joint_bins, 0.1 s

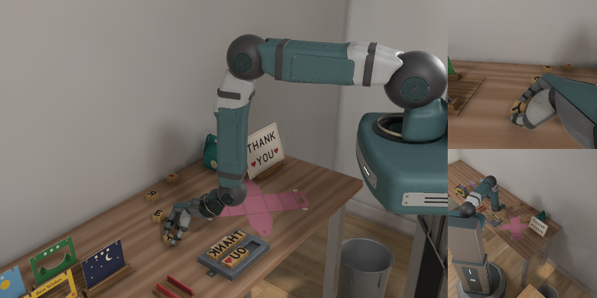R joints 16 80 99 -48 52, 611 -117 25, 49 35 -80, 58 -81 0, 15, tips 15 26 124, 15 68 126, 7 44 70. Torso joints 829. Base. Camera 347 900 811, 9 -89 -45, -100 -9 -3

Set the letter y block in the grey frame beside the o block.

128 127 128 131 125 1 128 128 128 128 128 128 128 128 128 128 128 128 128
